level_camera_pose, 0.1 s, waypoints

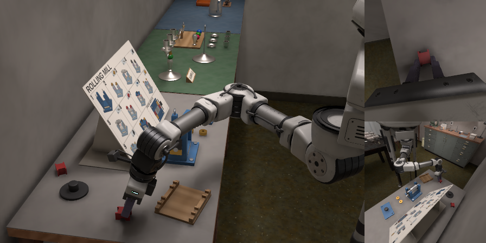R -139 756 870, -34 94 3, 10 0 99, 28. Base. Camera 788, 1 49 87, 100 -1 0
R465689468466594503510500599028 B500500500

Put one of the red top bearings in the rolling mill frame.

R470681478466594503509500600000
